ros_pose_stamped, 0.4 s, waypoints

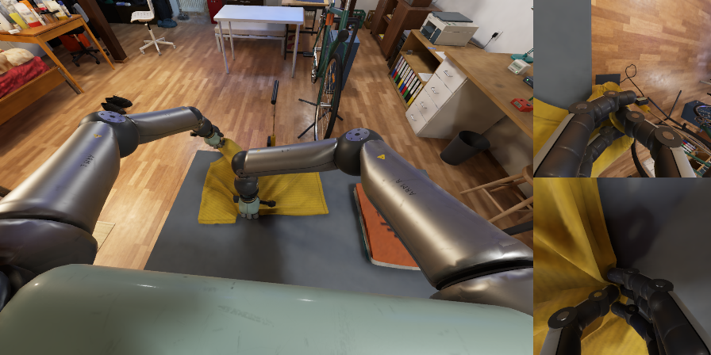R 431 97 30, 0 0 -100, -100 0 0, 0, tips 0 -13 143, 23 -7 143, 0 4 148, -23 -8 143. L 801 315 68, 53 0 -85, 85 -1 53, 0, tips 0 1 144, 23 6 142, 0 -15 149, -23 1 144. Base. Head 5 55. Camera 128 9 735, 57 5 -82, 9 -100 0
right_pose: {position: {x: 0.4306, y: 0.0975, z: 0.0297}, orientation: {x: -0.705, y: 0.709, z: 0.000, w: 0.000}}
right_gripper: {position: 0.0000}
right_thumb: {thumb_x: 0.0000, thumb_y: -0.0127, thumb_z: 0.1432}
right_index: {index_x: 0.0230, index_y: -0.0069, index_z: 0.1431}
right_middle: {middle_x: 0.0000, middle_y: 0.0045, middle_z: 0.1480}
right_ring: {ring_x: -0.0230, ring_y: -0.0084, ring_z: 0.1427}
left_pose: {position: {x: 0.8005, y: 0.3150, z: 0.0681}, orientation: {x: 0.684, y: 0.676, z: 0.193, w: 0.194}}
left_gripper: {position: 0.0000}
left_thumb: {thumb_x: 0.0000, thumb_y: 0.0012, thumb_z: 0.1436}
left_index: {index_x: 0.0230, index_y: 0.0061, index_z: 0.1422}
left_middle: {middle_x: 0.0000, middle_y: -0.0152, middle_z: 0.1487}
left_ring: {ring_x: -0.0230, ring_y: 0.0013, ring_z: 0.1441}
base: {forward: 0.0000, left: 0.0000, turn_left: 0.000}
head: {pan: 0.088, tilt: 0.958}

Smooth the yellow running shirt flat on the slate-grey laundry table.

right_pose: {position: {x: 0.4235, y: 0.0976, z: 0.0288}, orientation: {x: -0.706, y: 0.709, z: 0.000, w: -0.001}}
right_thumb: {thumb_x: 0.0000, thumb_y: -0.0016, thumb_z: 0.1379}
right_index: {index_x: 0.0230, index_y: -0.0083, index_z: 0.1424}
right_middle: {middle_x: 0.0000, middle_y: -0.0082, middle_z: 0.1425}
right_ring: {ring_x: -0.0230, ring_y: -0.0080, ring_z: 0.1426}
left_pose: {position: {x: 0.7939, y: 0.3152, z: 0.0664}, orientation: {x: 0.685, y: 0.677, z: 0.190, w: 0.190}}
left_thumb: {thumb_x: 0.0000, thumb_y: -0.0147, thumb_z: 0.1341}
left_index: {index_x: 0.0230, index_y: 0.0064, index_z: 0.1421}
left_middle: {middle_x: 0.0000, middle_y: 0.0032, middle_z: 0.1416}
left_ring: {ring_x: -0.0230, ring_y: 0.0056, ring_z: 0.1418}
base: {forward: 0.0002, left: 0.0000, turn_left: 0.000}
head: {pan: 0.087, tilt: 0.955}
